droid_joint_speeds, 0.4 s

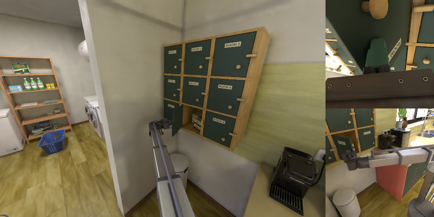R joints 27 182 182 -90 -75 90, 690 -529 1220, -21 -98 -1, 98 -21 0, 0. Torso joints 751. Base. Camera 28 112 1674, 73 -59 -33, -63 -78 0

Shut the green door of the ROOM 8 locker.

[0.22, -0.064, -0.064, 0.00, 0.47, 0.00, 1.00, 0.000, 0.000, 0.000, 0.000]
